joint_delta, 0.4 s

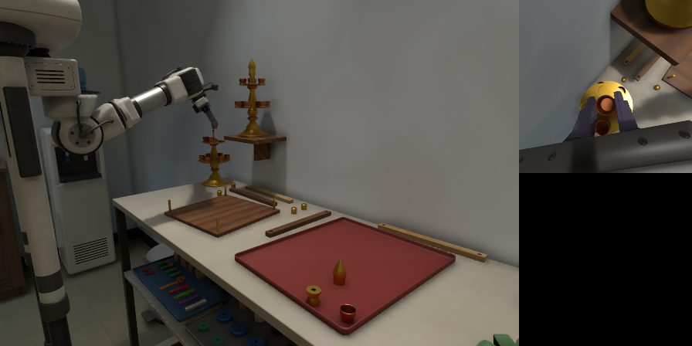R joints 1 112 -94 68 83 -100 -82, 837 281 279, 40 -29 -87, -58 -82 0, 27. Torso joints 601. Base. Camera 58 -953 387, 63 75 -22, 77 -64 -1

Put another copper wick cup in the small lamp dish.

R486496496475491505484488 B500500500
